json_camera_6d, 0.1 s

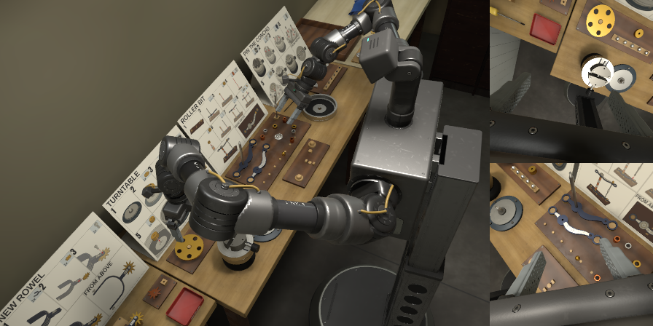R 155 -187 1723, -48 76 44, -44 -64 63, 77. L -160 165 1257, 12 65 75, 36 -73 58, 110. Base. Camera 2261, -12 -65 -75
{"right": {"position": [0.155, -0.187, 1.723], "rotation": [-0.759, -0.110, -0.642, -0.441, -0.639, 0.630], "gripper": 0.077}, "left": {"position": [-0.160, 0.165, 1.257], "rotation": [-0.927, -0.199, 0.317, 0.356, -0.732, 0.581], "gripper": 0.110}, "base": [0.000, 0.000, 0.000]}

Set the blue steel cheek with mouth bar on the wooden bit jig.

{"right": {"position": [0.121, -0.154, 1.745], "rotation": [-0.746, -0.093, -0.659, -0.472, -0.624, 0.622], "gripper": 0.045}, "left": {"position": [-0.161, 0.164, 1.257], "rotation": [-0.927, -0.198, 0.318, 0.356, -0.732, 0.581], "gripper": 0.110}, "base": [0.000, 0.000, 0.000]}
